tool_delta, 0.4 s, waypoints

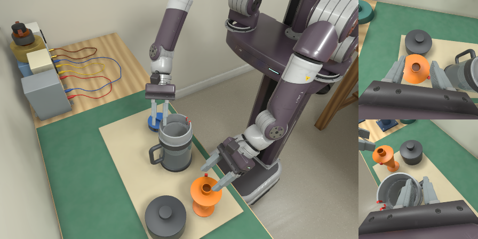R -64 628 546, -3 71 -71, -100 -8 -3, 24. L 94 657 359, -64 71 -29, -41 -1 91, 58. Camera 1678, 0 75 66, 100 0 0

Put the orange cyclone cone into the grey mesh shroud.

R447564384489514523500 L494501509501501500500
